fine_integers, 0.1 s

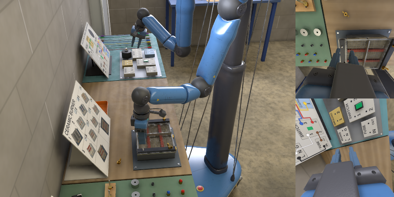R 272 -487 1051, 18 -24 -95, -87 41 -27, 29. L 511 293 967, 0 0 -100, -47 -88 0, 30. Base. Camera 826 1230 1841, -29 -78 -56, -93 36 -2
27171,-48660,105135,-16212,26226,-4700,2909,51090,29322,96708,-30461,7671,64,3030,0,0,0

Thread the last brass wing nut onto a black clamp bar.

27175,-48664,105128,-16212,26225,-4694,2909,54676,27999,96479,-31304,2676,67,3030,12,-4,-7
